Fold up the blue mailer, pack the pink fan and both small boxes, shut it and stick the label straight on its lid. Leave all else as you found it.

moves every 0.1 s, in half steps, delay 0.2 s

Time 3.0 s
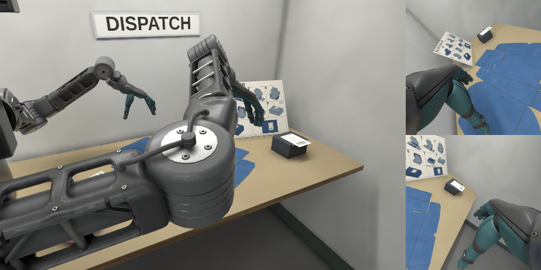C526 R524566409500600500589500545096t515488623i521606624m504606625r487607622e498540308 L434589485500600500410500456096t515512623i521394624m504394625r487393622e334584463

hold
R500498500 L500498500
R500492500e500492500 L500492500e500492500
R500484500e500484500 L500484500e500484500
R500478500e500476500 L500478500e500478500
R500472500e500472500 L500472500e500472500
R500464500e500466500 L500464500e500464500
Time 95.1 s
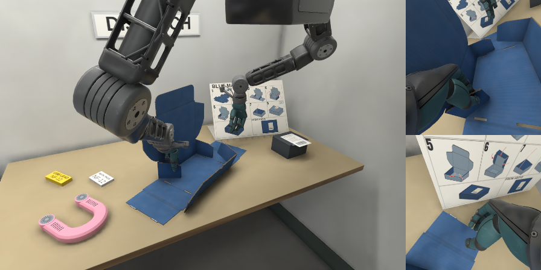C526 R535622517469584456549554568020t515529625i524564626m506564626r490540567e617523509 L474629448500600501490501400000t517459624i517448625m506455563r490457556e462531349

R506532511t500505500i500495500m500495500
R506534508503502498500
R505536506t500505500i500494500m500495500
R502536503t500506500i500495500m500495500
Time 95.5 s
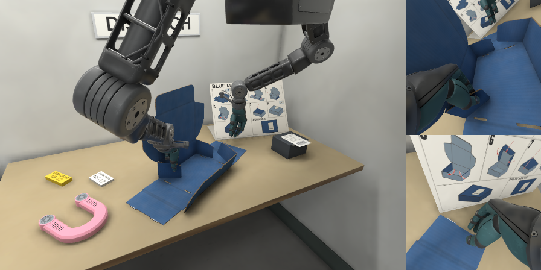C526 R536628519470585458550552569011t515533625i524559626m506559625r490540566e615526507 L474629448500600501490501400000t517459624i517448625m506455563r490457556e462531349

R505534504i500494500m500495500
R504526502t500506500i500495500m500494500 L500524490
R503516500t500502499i500498499m500499499
R503508500t500507498i499496499m500497499
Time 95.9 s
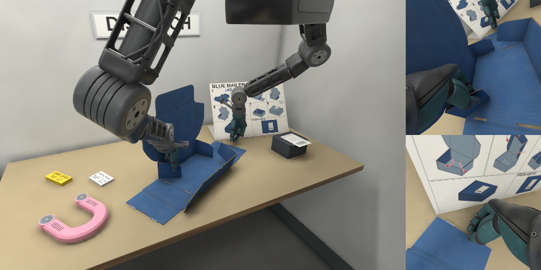C526 R537636520470586458550552569000t515540625i524552626m507552626r490540566e612529506 L474629448500600501490501400000t517459624i517448625m506455563r490457556e462531349

Rt501511496i499494498m499495498r500500497
Rt501512496i498493498m499494498
Rt500504499i499497499m500498499r500500497
Rt500503499r500500497
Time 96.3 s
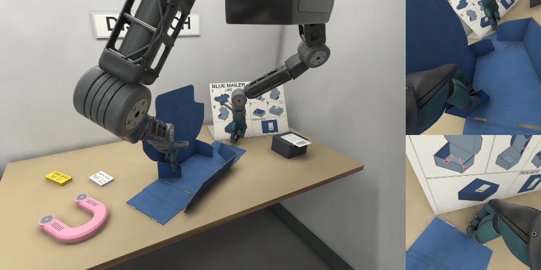C526 R537636520470586458550552569000t515543624i524550626m506550625r490540563e611529505 L474629448500600501490501400000t517459624i517448625m506455563r490457556e462531349

hold
Rr500501498
hold
hold
R502502499
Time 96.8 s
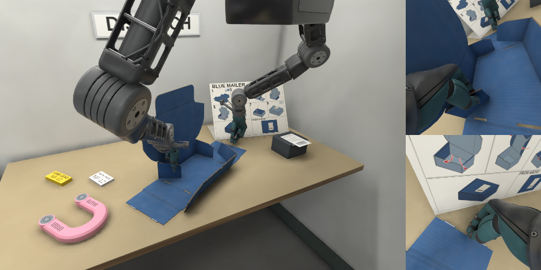C526 R537636520470586458550552569000t515542624i523551626m506551625r490541560e611529505 L474629448500600501490501400000t517459624i517448625m506455563r490457556e462531349

R502506499
R502510499r500500501
R503512500
R503512500
R500512500
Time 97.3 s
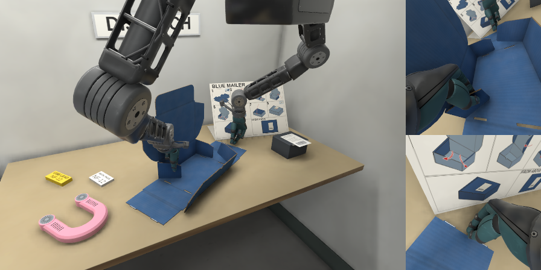C526 R537638520470586458551552569000t515542624i523551626m506551625r490541561e610530505 L474629448500600501490501400000t517459624i517448625m506455563r490457556e462531349

R502512499
R500498497
hold
hold
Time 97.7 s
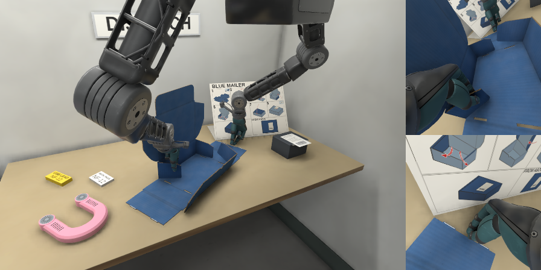C526 R537639520470586458550551569000t514541624i523549625m506550624r490541561e610530504 L474629448500600502490502400000t517459624i517448625m506455563r490457556e462531349

hold
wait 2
R497500492
R492500486
R489502483
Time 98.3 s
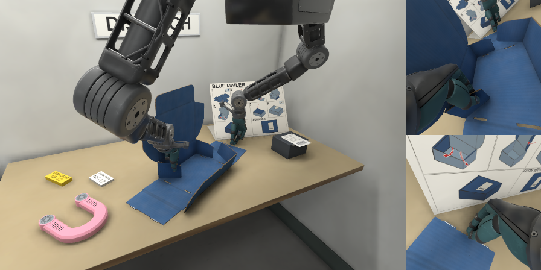C526 R537639520470586458550552569000t515542624i523550625m506551625r490541561e610530504 L474629448500600501490501400000t517459624i517448625m506455563r490457556e462531349

R491502484
R493502488
hold
hold
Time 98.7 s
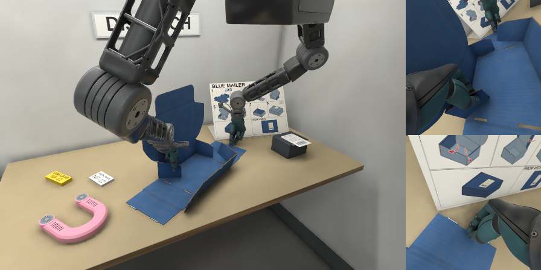C526 R535639518470586459551551569000t515542624i523551626m506551625r490541561e609531503 L474629448500600502490502400000t517459624i517448625m506455563r490457556e462531349

R495500486498498501500
R493496485
R492492486
R493486488
R493478488498498504500
